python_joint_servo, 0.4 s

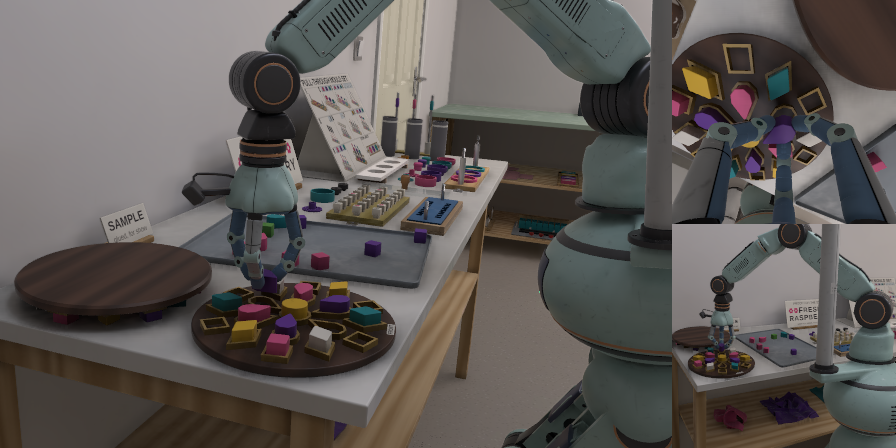R joints -46 44 85 -7 47 122, 379 419 61, -1 0 -100, 33 -94 0, 23, tips 0 -20 146, 16 9 147, -17 9 146. Torso joints 280. Base. Camera -58 1112 365, 41 -87 -27, -89 -44 5
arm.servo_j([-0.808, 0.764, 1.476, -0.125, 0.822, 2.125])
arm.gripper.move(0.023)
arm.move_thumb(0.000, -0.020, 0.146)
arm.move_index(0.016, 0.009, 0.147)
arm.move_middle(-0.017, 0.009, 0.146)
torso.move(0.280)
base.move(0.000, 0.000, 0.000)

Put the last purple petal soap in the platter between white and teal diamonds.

arm.servo_j([-0.803, 0.782, 1.477, -0.126, 0.803, 2.132])
arm.gripper.move(0.008)
arm.move_thumb(0.000, -0.015, 0.144)
arm.move_index(0.010, 0.006, 0.143)
arm.move_middle(-0.011, 0.006, 0.144)
